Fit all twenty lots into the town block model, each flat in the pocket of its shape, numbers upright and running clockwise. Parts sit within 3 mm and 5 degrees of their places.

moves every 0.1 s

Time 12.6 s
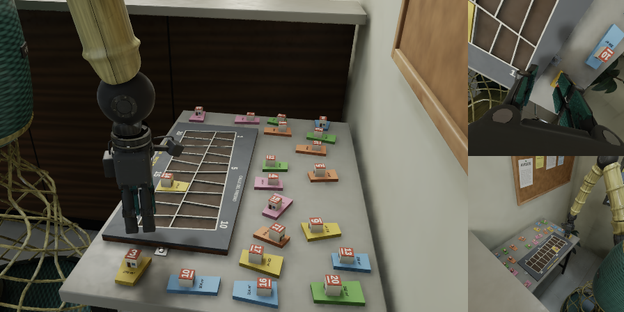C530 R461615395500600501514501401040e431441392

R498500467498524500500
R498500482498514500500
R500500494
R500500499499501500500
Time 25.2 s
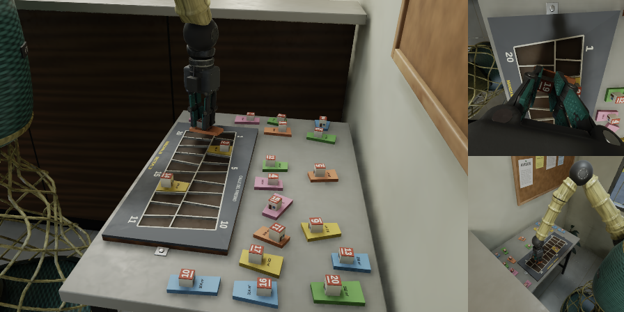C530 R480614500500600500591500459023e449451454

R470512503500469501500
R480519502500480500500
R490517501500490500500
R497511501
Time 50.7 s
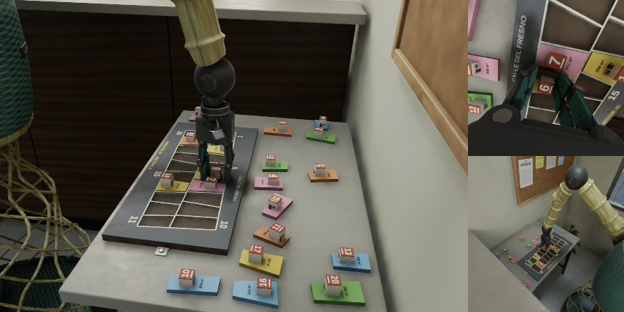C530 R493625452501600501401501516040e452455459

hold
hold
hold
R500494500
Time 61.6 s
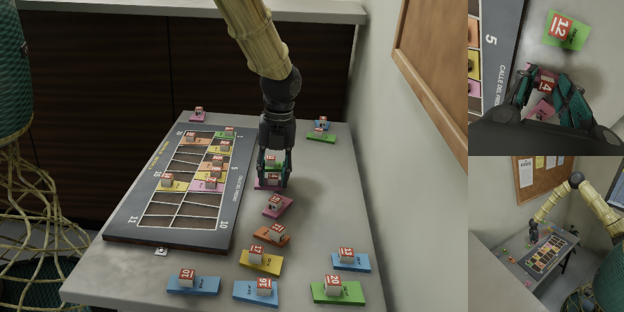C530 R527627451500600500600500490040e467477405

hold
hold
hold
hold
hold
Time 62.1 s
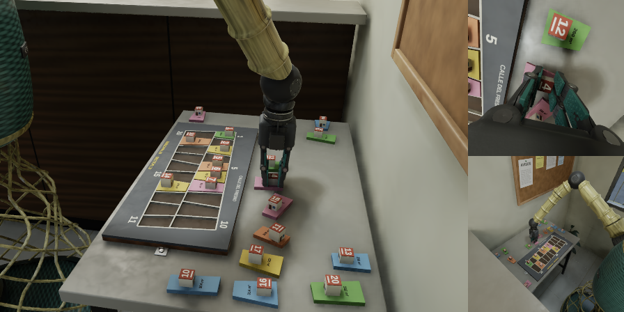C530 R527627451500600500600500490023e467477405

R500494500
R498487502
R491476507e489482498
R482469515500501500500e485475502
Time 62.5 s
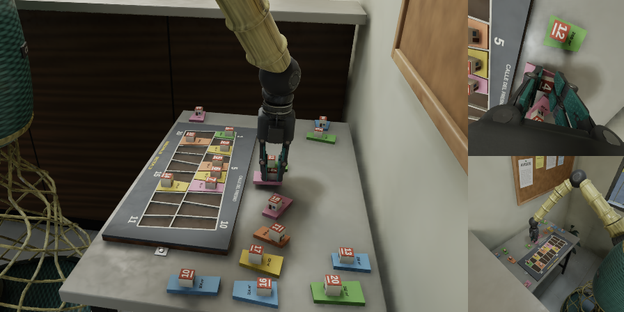C530 R526622452500600500600500490023e464473404

R469472526499502500500e485471513
R458482534499502500500e486471526
R454492538500503500500
R454498537500503501500
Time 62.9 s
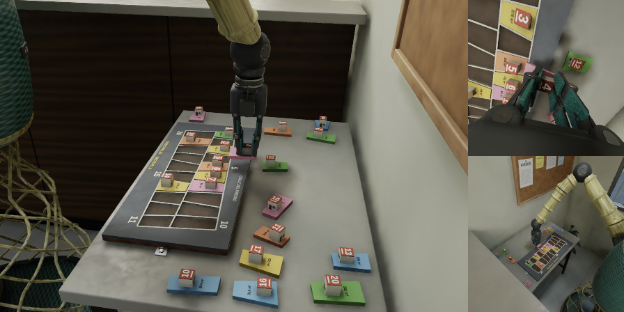C530 R512613463501600500599499488023e458460415

R460502531500502501500
R469505525
R482513515501501501500
R493519505
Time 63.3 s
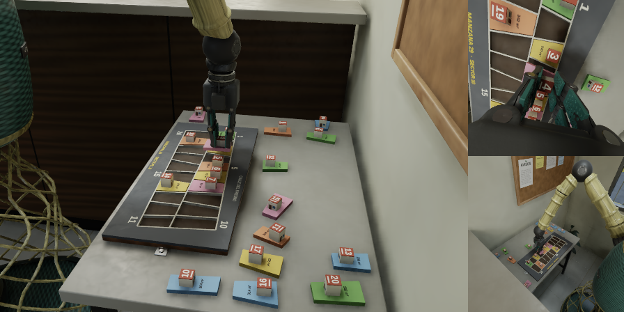C530 R495616476501600500599499484023e456456429

R499518500
R501511500
R500504500
hold
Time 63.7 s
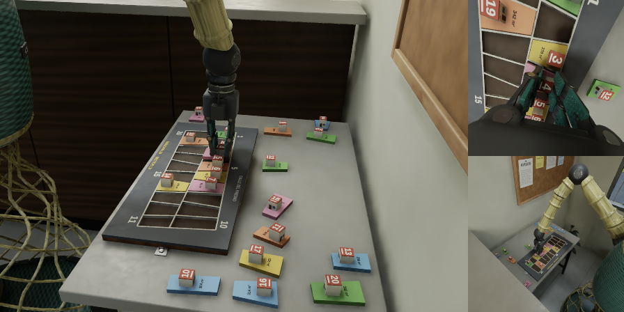C530 R495622476500600500599500484023e459459431

hold
hold
R500502501
R499504501
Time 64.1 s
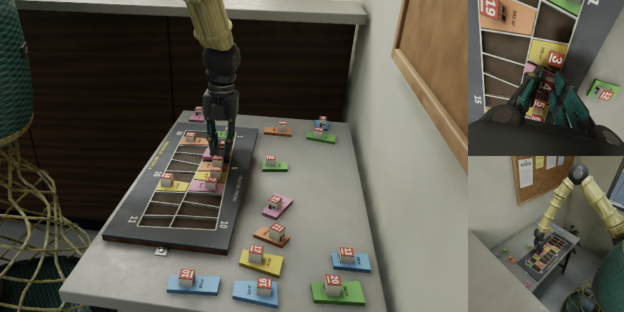C530 R495622476500600500599500484023e459460431

R499506501
R500507500
R500506500
R500504500
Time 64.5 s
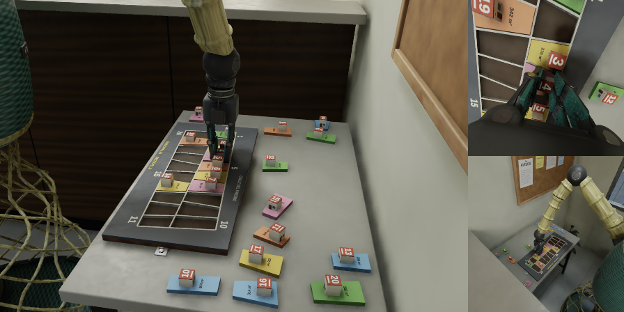C530 R495625476500600500599500484023e460461433

hold
hold
R499501500499500500517
hold
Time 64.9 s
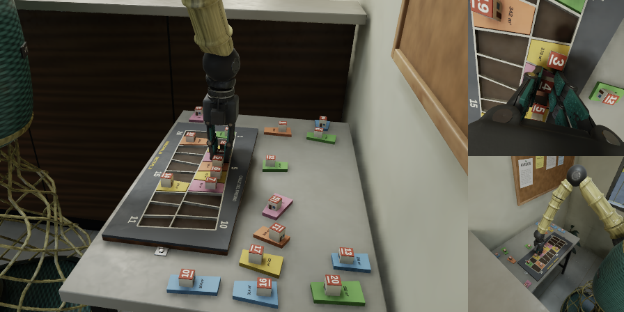C530 R495625476500600500599500484028e460461433

R500501500500500500500
R500500500
hold
hold
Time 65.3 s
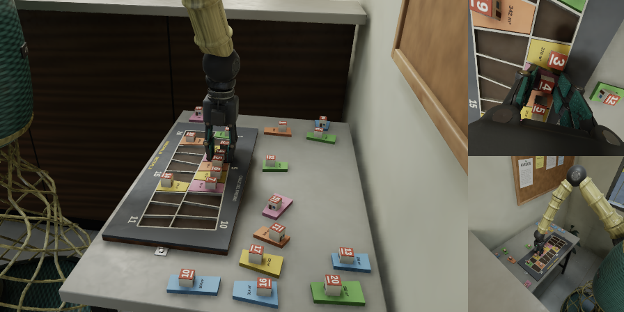C530 R495625476500600500599500484040e460462433

hold
R500494500
R501486501
R505477503
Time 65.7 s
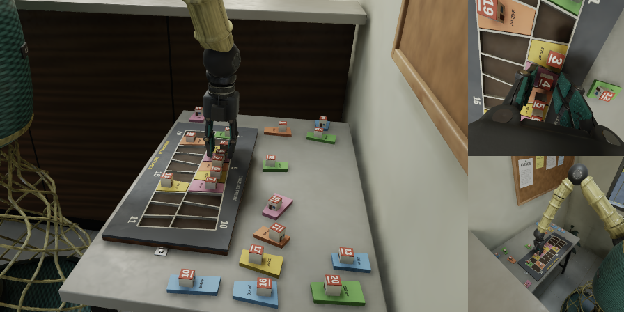C530 R496621476500600500599500484040e459460432

R511472507500501500500
R526477514e500500489
R540489521500502500500e511514497
R549498525500503500500e517522506
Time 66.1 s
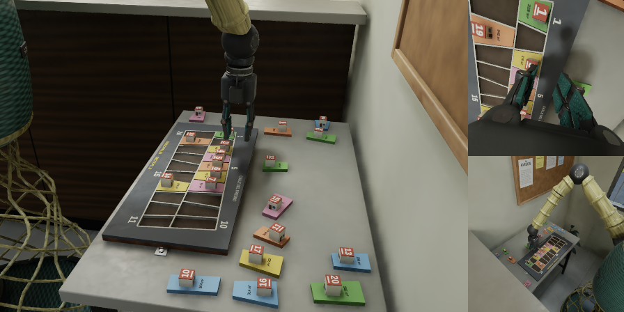C530 R506613482500600500598500482040e459460428

R551501527e519526511
R550501527500502500500e519528514
R550501527500503499500e519529517
R551502527500503499500
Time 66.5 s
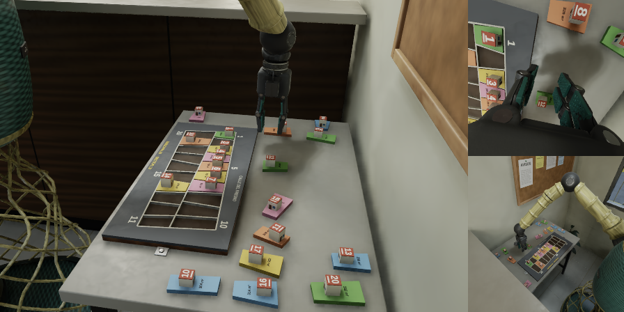C530 R531613495499600499598501478040e468472434

R551502527
R551503527500502499500
R551502527500503499500
R549502526
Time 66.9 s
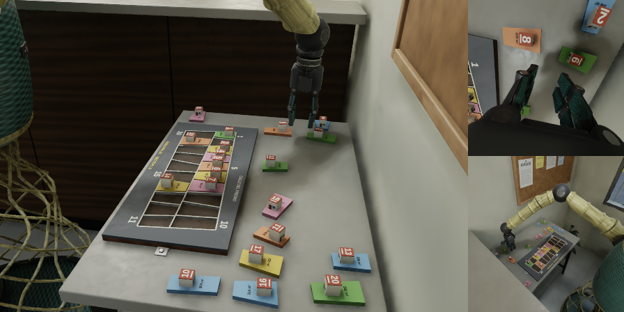C530 R553614507499600499597501475040e475488445

R544502524501502498500
R531502517
R517501509500501499500
R506500504
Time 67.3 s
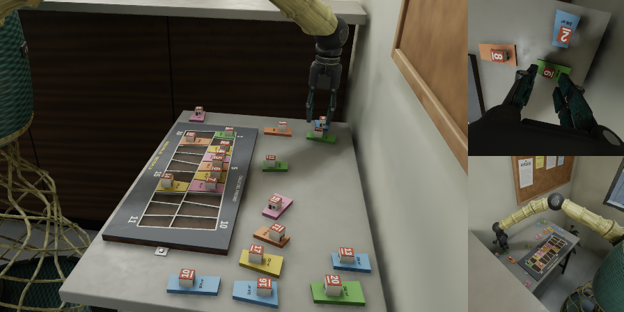C530 R565615514499600500596501473040e479501453

R502499501
hold
hold
R501503501
R502507503500501499500
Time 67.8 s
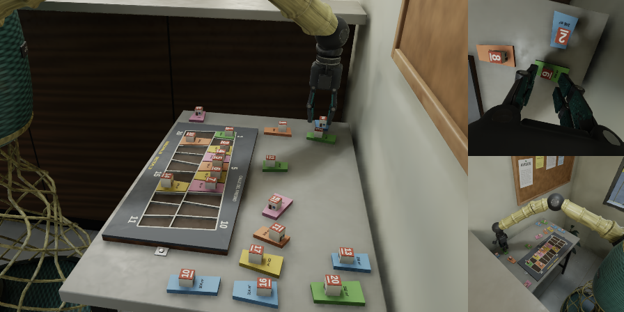C530 R566615514500600500596500473040e479501454

R501513504
R501518503e504515501
R500521501e505517500
R500520500e503513502
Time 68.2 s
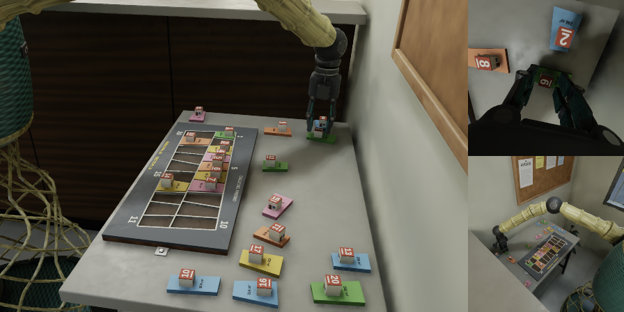C530 R566624515500600500596500472040e480507455

R500515500
R499508501
hold
hold
hold
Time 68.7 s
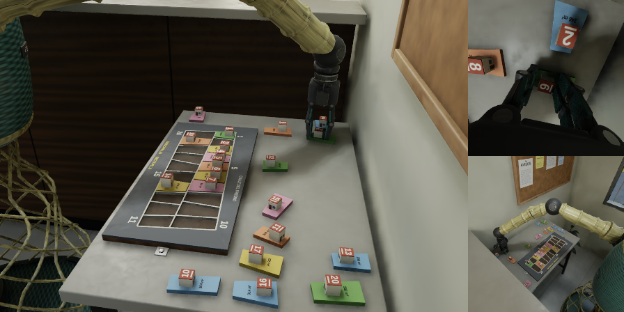C530 R566627515500600500596500472040e481510456

R500500500500500500460
hold
hold
hold
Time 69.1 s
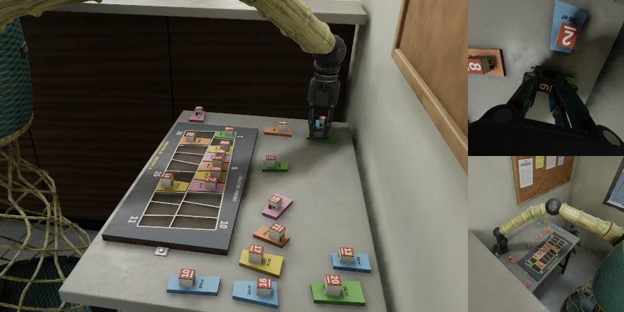C530 R566627515500600500596500472023e481510456

hold
hold
R500494500
R499486499500501500500
R493475493500507500500
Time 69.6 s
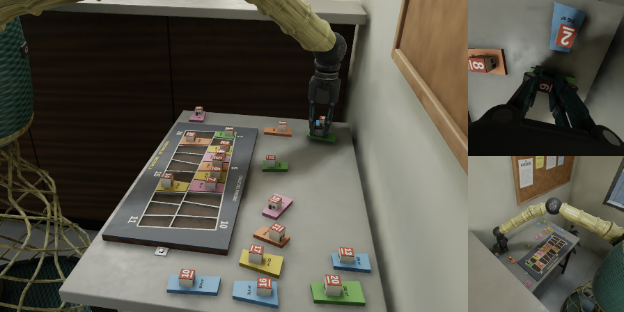C530 R566624515500600500596499471023e480508455

R486469484500515500500
R477473471500526500500
R468482461500535501500
R464491457500539501500
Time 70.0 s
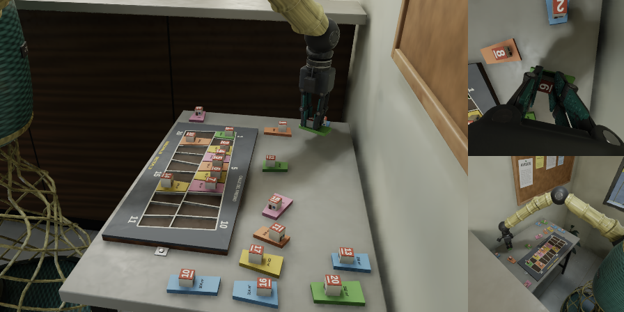C530 R556614503501600500579499439023e475488448

R463497456499540501500
R462500456499540501500
R463499456499540501500e482467492
R463499455499540501500
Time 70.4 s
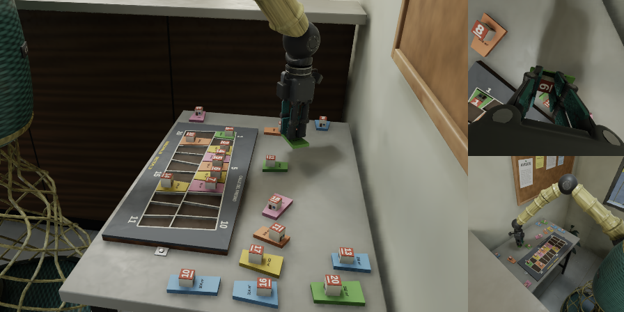C530 R542613486501600500537500407023e466471443

R463500455499541501500
R463499456499541501500
R463499456499540501500
R463499456499540501500
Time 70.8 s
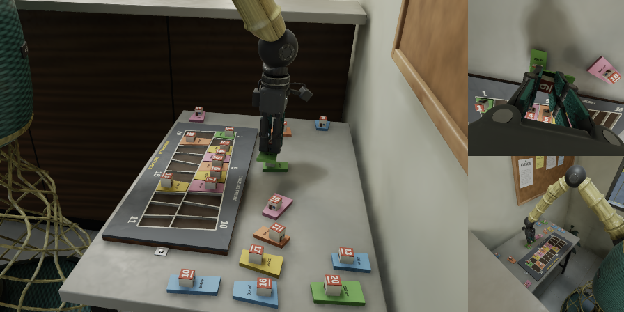C530 R524613464500600500469500405023e458458442

R463500456500540500500
R463500456499540500500
R463499456499540501500
R463499457499540501500
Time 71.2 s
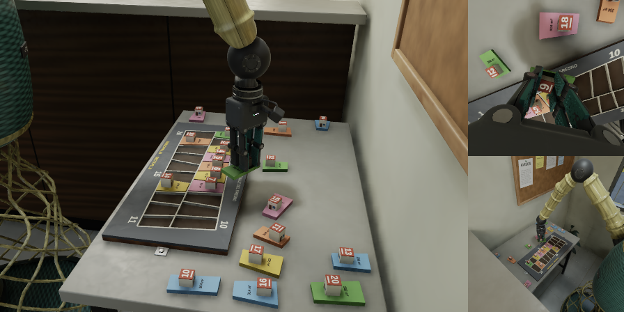C530 R508613444500600500419500441023e451450441

R463500456499540501500
R464502456499539501500
R466505459499537500500
R473513469499529500500
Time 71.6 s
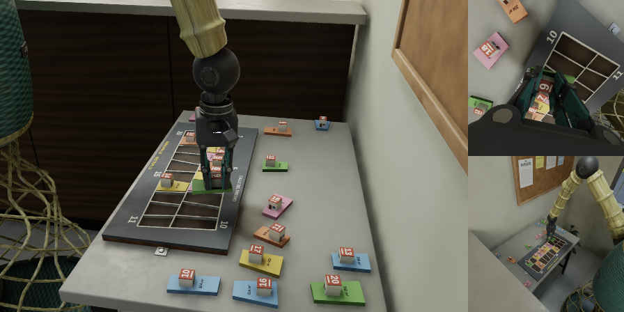C530 R492614425500600500400500497023e448446436

R482519480500519501500
R492517490500509501500
R498511497
hold
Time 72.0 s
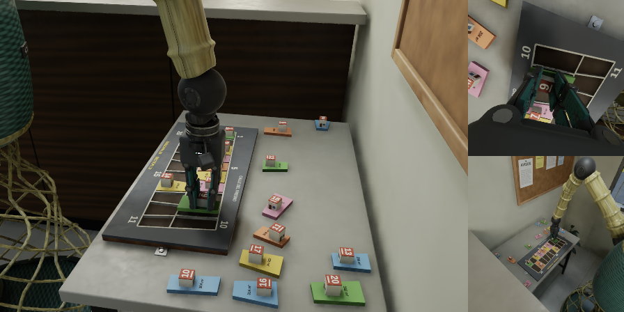C530 R488621419499600500401499515023e451450432

hold
hold
R500500500500500500500
R500501500
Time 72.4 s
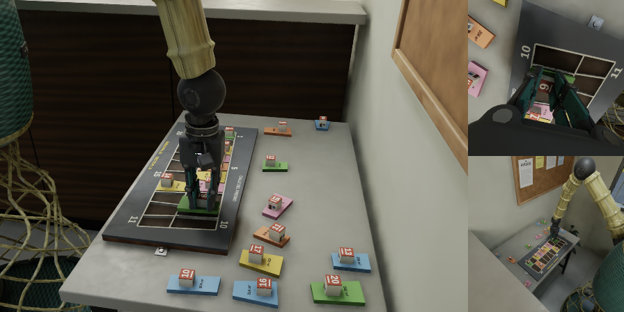C530 R488621419500600500401500515023e451451432

R499502501500501499500
R499504501
R499506501500500499500
R500508500
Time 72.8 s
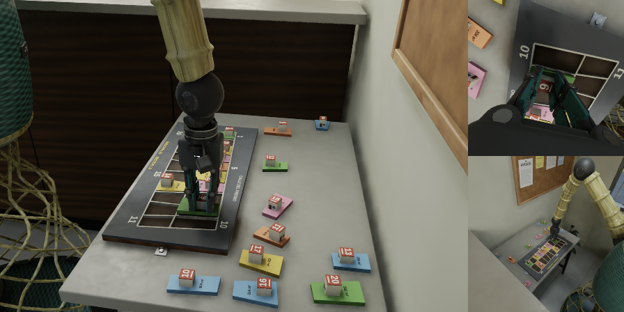C530 R487623420501600500401501515023e453452431

R500506500
R500504500
hold
hold
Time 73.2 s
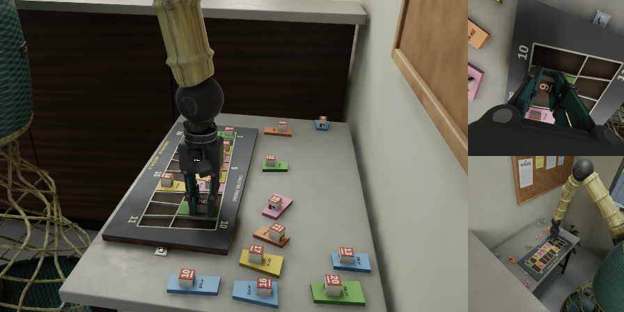C530 R488625420501600500401501515023e454453430

R500502500500500500517
hold
hold
hold
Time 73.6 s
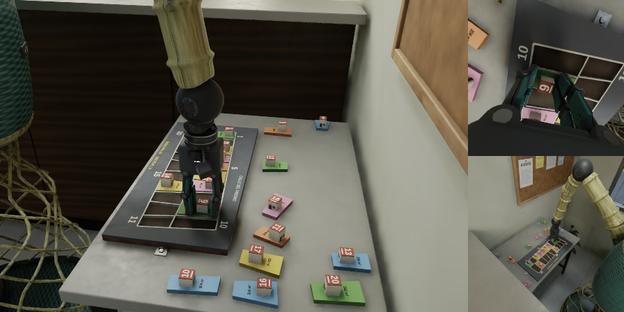C530 R488625419501600500401501515040e454453430

R499499501
hold
hold
hold
